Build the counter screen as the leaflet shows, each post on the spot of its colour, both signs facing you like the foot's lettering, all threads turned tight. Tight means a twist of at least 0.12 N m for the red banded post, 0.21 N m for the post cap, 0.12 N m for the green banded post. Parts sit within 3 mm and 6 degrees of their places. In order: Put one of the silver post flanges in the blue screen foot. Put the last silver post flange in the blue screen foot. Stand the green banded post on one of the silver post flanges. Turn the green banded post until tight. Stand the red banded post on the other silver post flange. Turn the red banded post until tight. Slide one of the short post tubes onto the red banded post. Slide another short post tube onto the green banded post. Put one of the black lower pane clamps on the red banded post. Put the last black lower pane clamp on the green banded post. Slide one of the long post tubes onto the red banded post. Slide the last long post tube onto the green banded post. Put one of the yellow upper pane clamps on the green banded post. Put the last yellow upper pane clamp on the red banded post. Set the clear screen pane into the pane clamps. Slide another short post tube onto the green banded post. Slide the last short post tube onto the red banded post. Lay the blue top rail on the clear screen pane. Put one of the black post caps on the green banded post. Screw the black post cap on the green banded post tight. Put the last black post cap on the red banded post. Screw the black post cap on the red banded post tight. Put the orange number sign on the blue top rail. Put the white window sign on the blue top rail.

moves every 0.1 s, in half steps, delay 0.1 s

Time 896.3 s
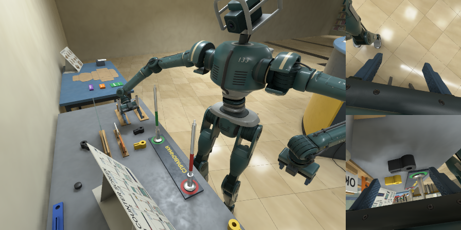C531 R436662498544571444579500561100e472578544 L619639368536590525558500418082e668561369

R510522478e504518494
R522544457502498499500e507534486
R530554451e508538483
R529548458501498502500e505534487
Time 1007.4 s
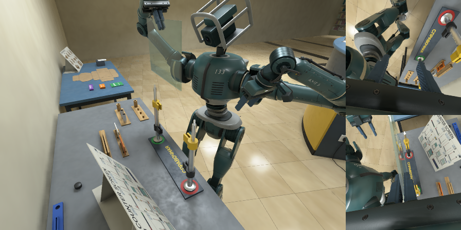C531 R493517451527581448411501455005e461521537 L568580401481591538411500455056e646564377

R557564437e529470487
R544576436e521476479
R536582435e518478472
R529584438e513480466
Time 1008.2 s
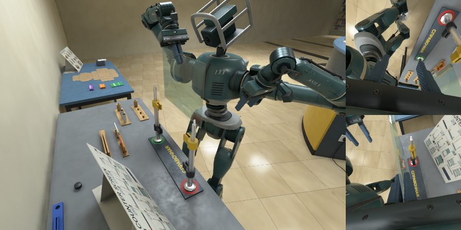C531 R509545428527582449411501455005e470511528 L568580401481591538411500455056e646564377

hold
hold
hold
R474494486502502504500e487504482
R450492472505502506500e475512463
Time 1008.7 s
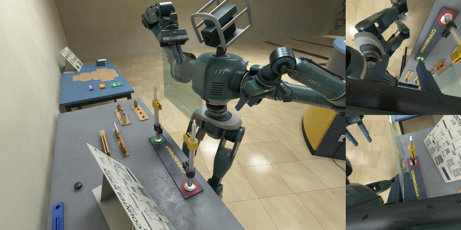C531 R509545428527582449411501455005e470511527 L568580401481591538411500455056e646564377

R450496472505502506500e473514464
R468504482
R486508493501500502500
R497512499
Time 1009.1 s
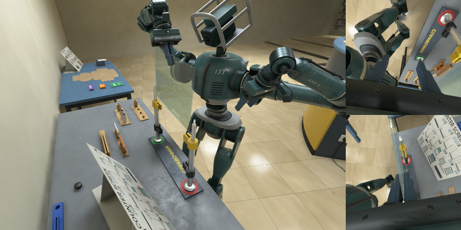C531 R500545423522584451410498456005e465513521 L568580401481591538411500455056e646564377

R500514500500500500500
R500514500
R503510497
R505504491
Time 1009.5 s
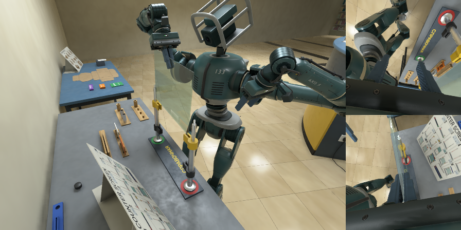C531 R499548423522584451410498456005e464514521 L568580401481591538411500455056e646564377

R507502490
R504500494
R501502502497500499500
R496502506495500498500
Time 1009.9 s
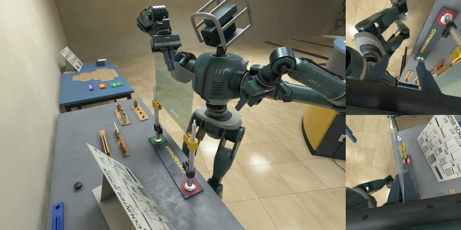C531 R500550421522584451410498456005e464513519 L568580401481591538411500455056e646564377

R495504509
R496504511497500499500
R497504508497500497500
R497506508497500497500
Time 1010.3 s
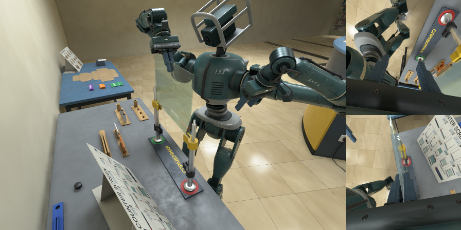C531 R499551422523583449410498456005e463515522 L568580401481591538411500455056e646564377

R497510508
R497514508e502502510
R497510503
hold
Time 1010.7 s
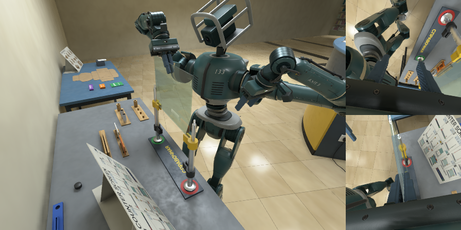C531 R499554424525581447411499455005e461517524 L568580401481591538411500455056e646564377

hold
hold
R502530499502502504500
R503562497e502496495
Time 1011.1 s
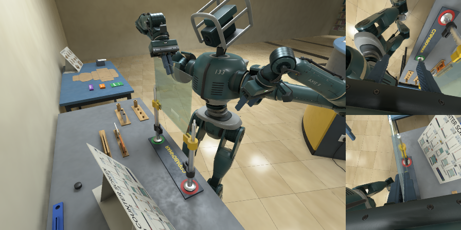C531 R499555424525581447410499455005e462517524 L568580401481591538411500455056e646564377

R500580496503500503500e505494491
R500576496e507492486
R503576497503502503500e507490481
R503576497503502503500e509490476
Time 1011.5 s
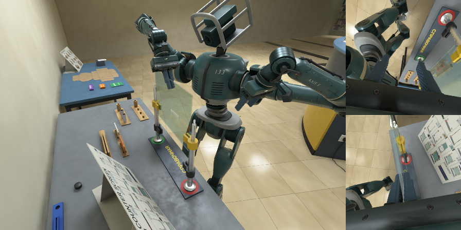C531 R499571423524582449411498455005e462516522 L568580401481591538411500455056e646564377

R500576496503502503500e510488469
R500570496503500503500e511488466
R500542496e510492478
Re507496490
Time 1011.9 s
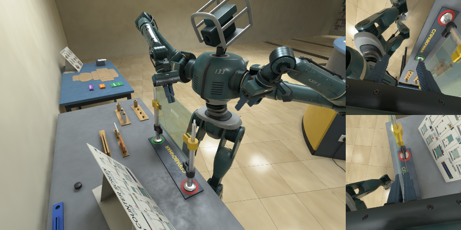C531 R499587422523584451411498455005e463514516 L568580401481591538411500455056e646564377

R501498497500502500500
hold
hold
R502500499497502499500
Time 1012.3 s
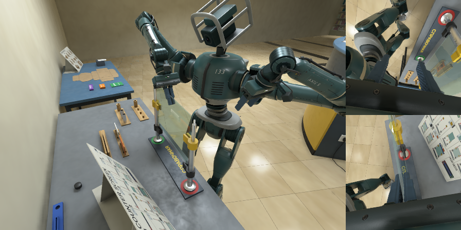C531 R499588422523584451411499455005e464514515 L568580401481591538411500455056e646564377

R502506499
R502510499497502499500
R503510497
R501504497497502499500
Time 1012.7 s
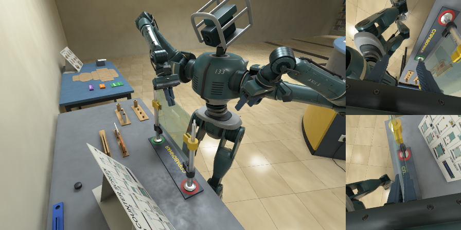C531 R500590422523584450410498456005e463514515 L568580401481591538411500455056e646564377

R501502497
R501504497
R501506497497502499500
R501510497
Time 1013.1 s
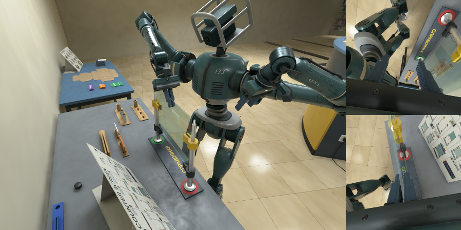C531 R500592423524583450410499456005e463514514 L568580401481591538411500455056e646564377

R503512497
R502508495
hold
hold
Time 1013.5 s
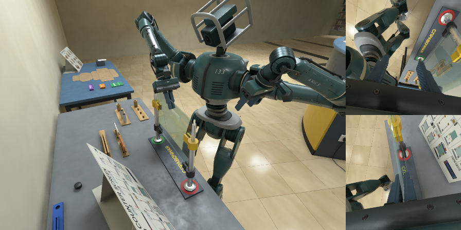C531 R500594423524583449410499455005e464514513 L568580402481591538411500455056e646564377

hold
R500506496
R500514496
R502516495
R502514495
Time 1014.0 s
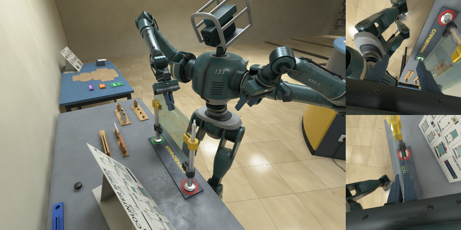C531 R500596423524583449410499456005e464514512 L568580401481591538411500455056e646564377

hold
R502502495
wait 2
R502500495499500498529
hold
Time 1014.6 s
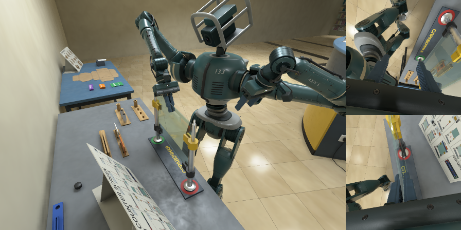C531 R499598423524583449410499456005e464513511 L568580402481591538411500455056e646564377

R502500495500502500500
hold
hold
hold
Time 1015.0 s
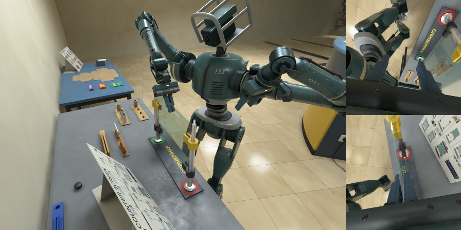C531 R500598422525582448410499456009e464514511 L568580402481591538411500455056e646564377

R501500502
hold
hold
hold
